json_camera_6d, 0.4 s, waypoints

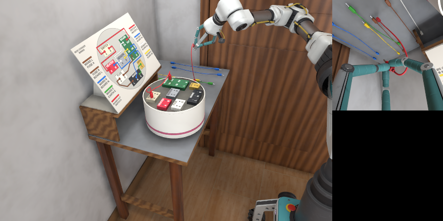R 149 -317 1298, -36 34 87, -93 -24 -30, 1, tips 0 -1 195, 10 2 198, -9 0 198. Base. Camera 1553, -7 -79 -61
{"arm": {"position": [0.149, -0.317, 1.298], "rotation": [-0.106, 0.911, -0.398, -0.926, -0.236, -0.295], "gripper": 0.001, "thumb": [0.000, -0.001, 0.195], "index": [0.010, 0.002, 0.198], "middle": [-0.009, 0.000, 0.198]}, "base": [0.000, 0.000, 0.000]}

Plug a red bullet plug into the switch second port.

{"arm": {"position": [0.134, -0.247, 1.195], "rotation": [-0.717, 0.552, -0.427, -0.648, -0.753, 0.115], "gripper": 0.003, "thumb": [0.000, 0.003, 0.194], "index": [-0.007, -0.004, 0.192], "middle": [0.008, -0.005, 0.191]}, "base": [0.000, 0.000, 0.000]}
